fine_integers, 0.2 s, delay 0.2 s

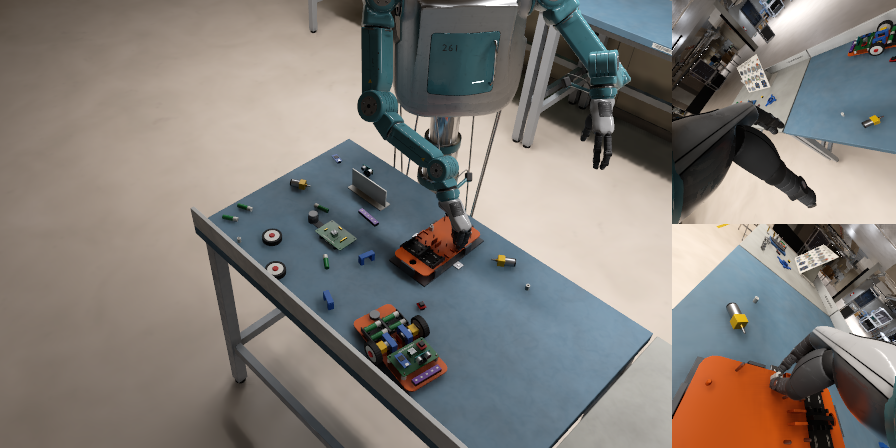R 519 -49 52, 4 2 -100, 97 25 5, 1, tips 15 35 124, 16 58 126, 6 45 63. L 467 280 327, 0 0 -100, -100 0 0, 96, tips 15 12 123, 21 -106 124, 4 -106 125. Base. Camera 1809 -462 1389, -72 4 -69, 6 100 0
51884,-4875,5164,19144,24657,667,114,1535,3527,12404,1577,5817,12560,634,4466,6285,46725,27950,32699,-22217,22210,-2,9600,1521,1199,12310,2118,-10566,12424,411,-10620,12530,0,0,0

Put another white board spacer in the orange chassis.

51882,-4877,5154,19145,24657,670,938,1522,2926,12407,1487,6421,12548,637,4383,6730,46729,27955,32698,-22220,22206,0,9600,1521,1199,12310,2118,-10566,12424,411,-10620,12530,-11,14,-2
